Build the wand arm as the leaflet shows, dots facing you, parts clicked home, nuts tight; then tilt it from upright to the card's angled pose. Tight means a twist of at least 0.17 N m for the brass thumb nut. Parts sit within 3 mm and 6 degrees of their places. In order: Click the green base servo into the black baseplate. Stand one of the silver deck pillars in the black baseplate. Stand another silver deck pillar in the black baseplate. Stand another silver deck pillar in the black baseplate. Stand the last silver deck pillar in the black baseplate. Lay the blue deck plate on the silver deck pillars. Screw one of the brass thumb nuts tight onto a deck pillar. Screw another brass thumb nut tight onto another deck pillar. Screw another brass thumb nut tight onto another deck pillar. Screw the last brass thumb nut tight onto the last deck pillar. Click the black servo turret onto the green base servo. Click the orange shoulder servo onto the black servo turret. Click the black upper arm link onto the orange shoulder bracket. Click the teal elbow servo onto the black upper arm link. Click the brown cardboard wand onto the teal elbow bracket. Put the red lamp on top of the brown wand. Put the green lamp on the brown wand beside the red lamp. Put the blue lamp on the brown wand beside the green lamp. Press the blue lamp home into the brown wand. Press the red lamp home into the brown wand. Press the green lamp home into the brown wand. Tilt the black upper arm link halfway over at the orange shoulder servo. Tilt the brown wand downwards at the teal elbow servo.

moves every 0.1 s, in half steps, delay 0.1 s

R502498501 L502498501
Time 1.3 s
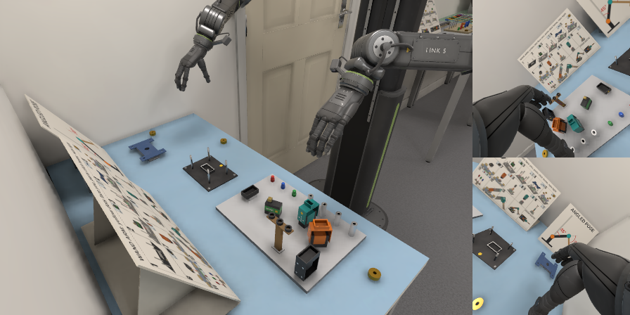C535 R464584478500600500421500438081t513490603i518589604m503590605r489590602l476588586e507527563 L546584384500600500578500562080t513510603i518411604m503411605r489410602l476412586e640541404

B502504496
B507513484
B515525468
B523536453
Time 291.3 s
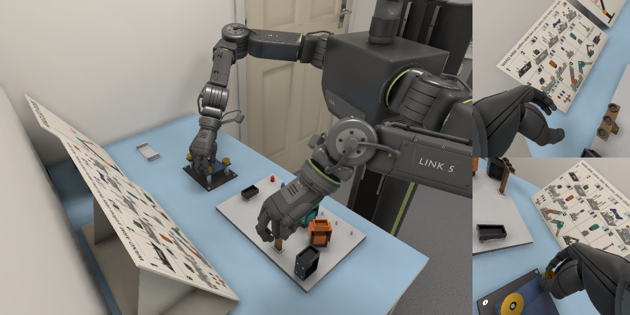C535 R476625417500600500456500410012t518529603i516555605m499552604r492534552l482533547e498560509 L516601337500600500596500529032t513483605i520438605m505438605r491466556l482467550e610565320

R500496506499554502500t495528485m505485492r500500498l500501498
R502496507499554502500t494527486i498480492r500500498e498496479 L501496502
R500496506499554502500t494523488i494491496m503486493r500501498l500501498
R501496504500552500500t494520491i494494497m501486494
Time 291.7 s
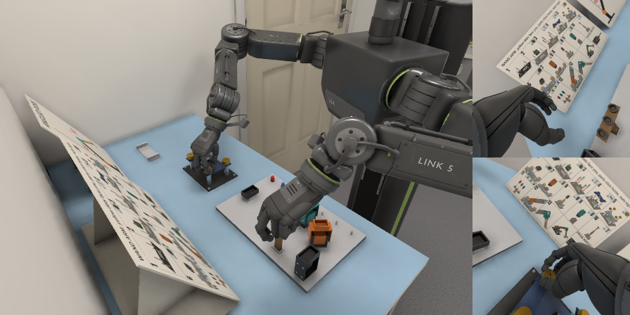C535 R476625417500600500432500427011t516529603i525548604m504556605r492534549l482534544e498560507 L516601337500600500596500529032t513483605i520438605m505438605r491466556l482467550e610565320

R498496506502554501500t496517493i496492497m501486494l500501499
R496498507502554501500t499517493m500481492r500501499
R498498508502554501500t501519492m500480491
R498498508502554501500t502523490i496489496m499477490e499494458 L501498504
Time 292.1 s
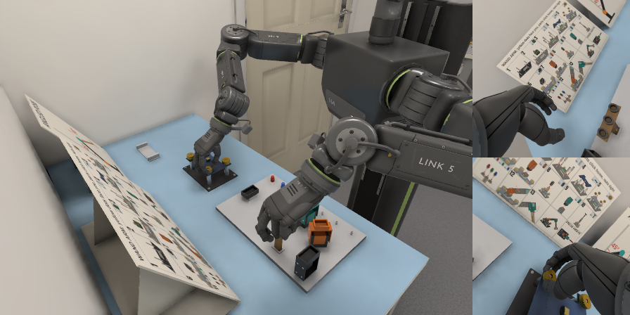C535 R476625416500600500414500450013t510529603i522550604m505559605r492535548l482535543e497560502 L516601337500600500596500529032t513483605i520438605m505438605r491466556l482467550e610565320

R498498508500554500500t503525490i496488496m499476490r499501499e503476453
R499498510502554501500t503526488i496487495m501475489e507458444
R499498510502554501500e512452437
R501498511502556501500t503522490i497490496m498481492e517446432
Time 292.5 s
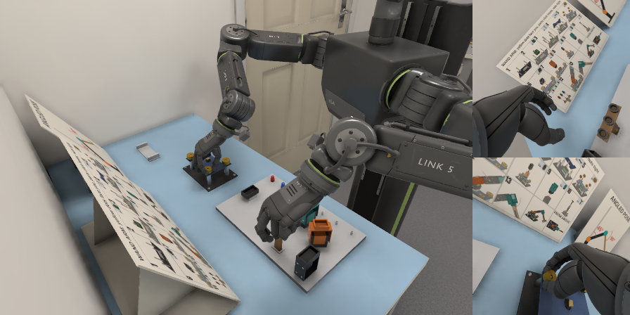C535 R476625416500600499403500476012t510529603i521549604m507559606r491536547l482535543e497557495 L516601337500600500596499529032t513483605i520438605m505438605r491466556l482467550e610565320

R501498513502556501500t504518493i497493497m501482493e521446431
R501498513502556501500t504515495i498495498m501483494e521458433
R501498513502556501500t505512496i498496499m499484494e523464434
R501498513502552501500t506513495i498496498m499485495e524468436
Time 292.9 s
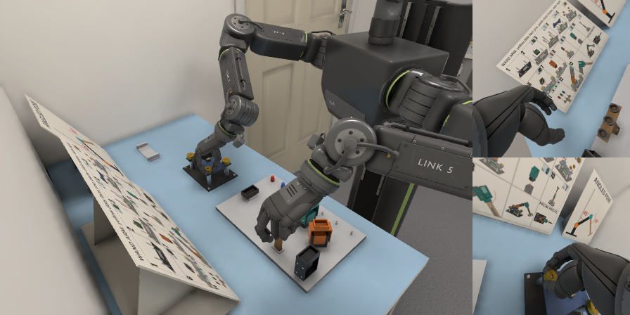C535 R476625415500600499400500506012t508530603i521548604m506560606r491536547l482535543e500549484 L516601336500600500596499529032t513483605i520438605m505438605r491466556l482467550e610566320

R503498513502538501500t505512496i498497499e520476452
R503498513502524499500m499486496
Rt505513495i497496498m499485495
Rt505514495m499484495
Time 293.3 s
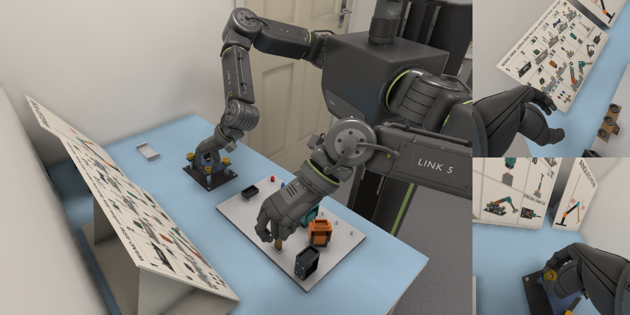C535 R476625415499600500404500527012t509530603i521548604m505560607r491536547l482535543e503544476 L516601337500600500596499529032t513483605i520438605m505438605r491466556l482467550e610565320

Rt505513495
Rt505514495i497495498
R502498515t502507498i499498499m500491498
R496498515t500499500i501500500m500499500
R493498517i500501500m500501500
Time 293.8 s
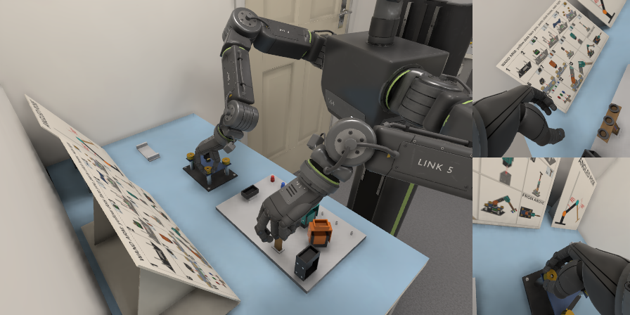C535 R476625415500600500404500529012t509530603i521548604m505561607r491536547l482535543e503544476 L516601337500600500596499529032t513483605i520438605m505438605r491466556l482467550e610565320

R494498515t500499500i499502500m500502500
R496498513500482500500t500499500i499502500m500503500
R498500508500446500500t499500499i499501499m500503499
R500500506500412500500t500497499i499505499r500499503l500500502e481508576
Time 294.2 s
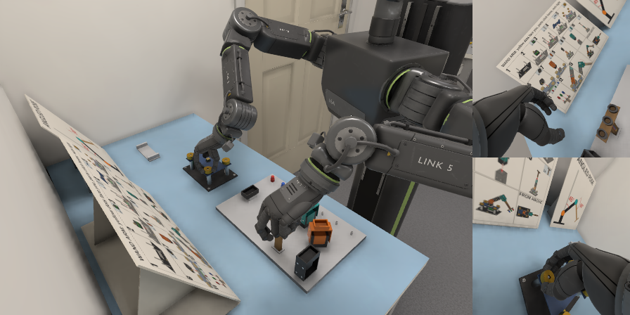C535 R475625416500600500404500528021t510524604i522552605m505562607r491536547l482535543e503544477 L516601337500600500596500529032t513483605i520438605m505438605r491466556l482467550e610565320

R501500504500392500500t501497500i499507500m500498499l500499503
R501498504500384500500t502497500i499507501m500496499r500498506l501498505
R501498502500380500500i498503501r500500503e492504589
R503498503500380500500m500497500r500500503l500500502
